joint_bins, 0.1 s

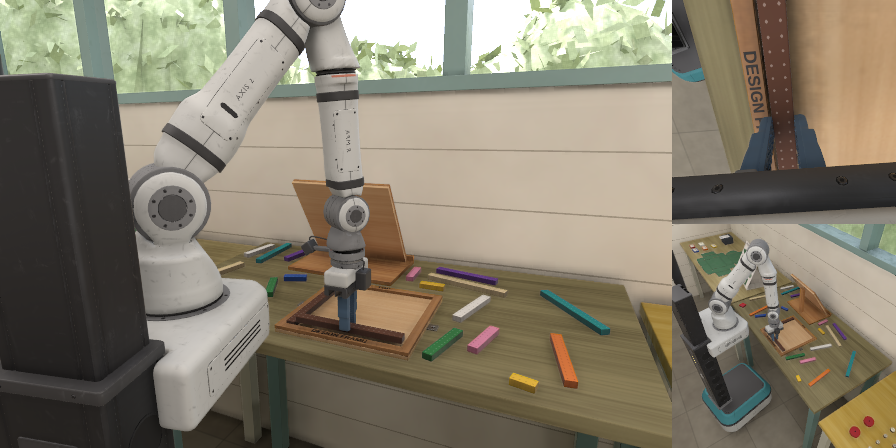R joints 49 33 143 1 4 -128, 264 -239 39, 0 0 -100, 98 -21 0, 19. Torso joints 565. Base. Camera -539 -412 440, 94 23 -24, 23 -97 -2

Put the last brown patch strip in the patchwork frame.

128 128 128 127 128 129 1 128 128 128 128
